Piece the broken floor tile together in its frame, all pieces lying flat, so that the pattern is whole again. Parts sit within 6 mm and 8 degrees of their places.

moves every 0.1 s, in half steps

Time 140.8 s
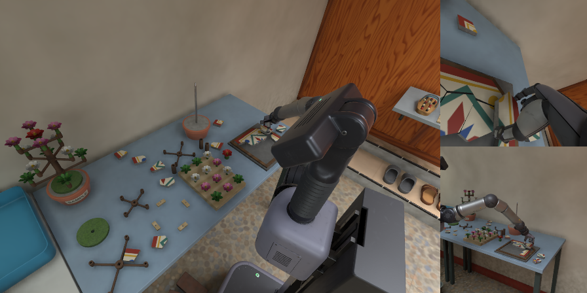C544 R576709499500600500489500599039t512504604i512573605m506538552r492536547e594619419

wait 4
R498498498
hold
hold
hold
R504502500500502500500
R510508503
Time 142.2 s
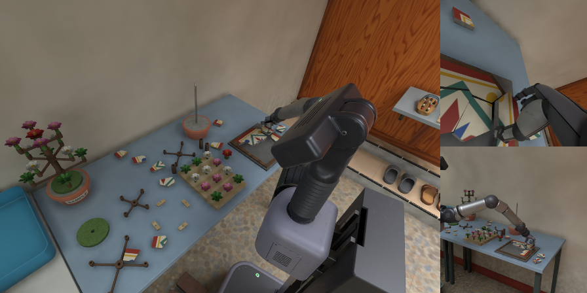C544 R578711500500600500491500600039t512504604i512573605m506538552r492536547e593620420

R500512496e488506507
R502512492e488502505
R500506492
hold
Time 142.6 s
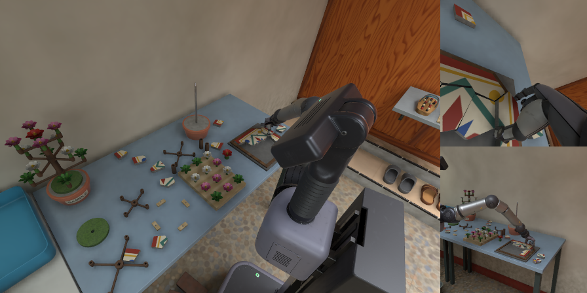C544 R578714499500600500491500600039t512504604i512573605m506538552r492536547e591621420

hold
hold
Rt499511500i501489500
R498500498t500504500i501496500
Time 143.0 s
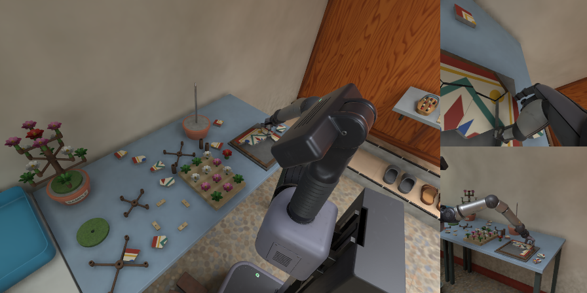C544 R578714499500600500491500600039t512504604i512573605m506538552r492536547e590621420

Rt500499500i500501500
Rt501498500i500502500
Rt500497500i499503500
Rt500496500i499503500
